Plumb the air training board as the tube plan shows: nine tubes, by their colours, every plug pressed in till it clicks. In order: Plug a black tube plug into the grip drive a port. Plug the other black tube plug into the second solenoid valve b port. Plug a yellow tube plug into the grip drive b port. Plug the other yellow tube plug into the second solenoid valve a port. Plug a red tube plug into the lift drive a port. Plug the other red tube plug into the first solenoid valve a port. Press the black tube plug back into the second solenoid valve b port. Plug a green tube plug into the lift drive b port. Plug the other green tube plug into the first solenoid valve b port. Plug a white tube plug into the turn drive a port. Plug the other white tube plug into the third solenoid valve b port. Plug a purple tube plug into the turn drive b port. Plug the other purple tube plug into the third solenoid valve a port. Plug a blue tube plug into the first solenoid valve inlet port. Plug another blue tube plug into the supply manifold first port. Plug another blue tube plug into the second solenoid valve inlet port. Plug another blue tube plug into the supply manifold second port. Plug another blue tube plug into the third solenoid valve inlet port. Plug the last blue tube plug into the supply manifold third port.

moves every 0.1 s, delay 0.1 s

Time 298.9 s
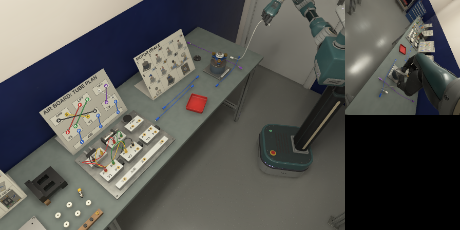C552 R647727609483598511442499418001t519534606i519556608m507545563r490543556l478542551e719724667

R510446492509499512500t500509495i502490493
R508447489509499513500t500507496i502491494m500500499
R505449484509499513500t500504498i501494496
R498459473509500512500
R489475460508500511500
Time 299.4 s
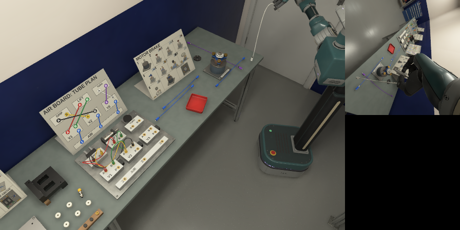C552 R650699605461589525444499417001t519534606i519556608m507545562r490543556l478542551e711711663

R482492452506499509500t500505497i501493495e476477482
R479504450504499507500m500500501e476481481
R478510450504500505500e474484480
R478511450503500505500t500507497i502491495e471485477
R478511450503500505500t500508496i502490494e471486475
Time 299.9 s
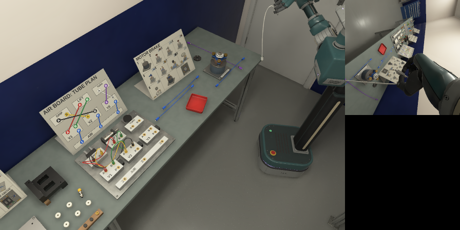C552 R640695583449579534444500417001t519534606i518557608m507545563r490543556l478542551e697698652

R478512450503499505500t500510495i502489493e471487472
R478512450503499506500t501512494i503487492e472487469
R477511450503499506500t501513493i503486491e472488466
R478511450503499505500e473489463
R478511451504500505500e474491461
